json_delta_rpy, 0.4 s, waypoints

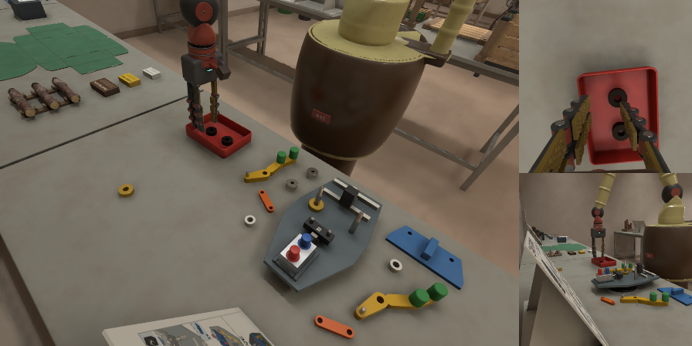R 443 -236 65, 1 0 -100, -100 10 -1, 43. Base. Camera 888 255 504, -60 -39 -70, -61 79 8

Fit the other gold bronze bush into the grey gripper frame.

{"arm": {"position": {"x": 143.6, "y": 8.1, "z": 9.8}, "rotation": {"roll": 0.4, "pitch": 0.2, "yaw": 0.0}, "grip": 0.34}, "base": {"forward": 0.1, "left": -0.1, "turn_left": 0.0}}
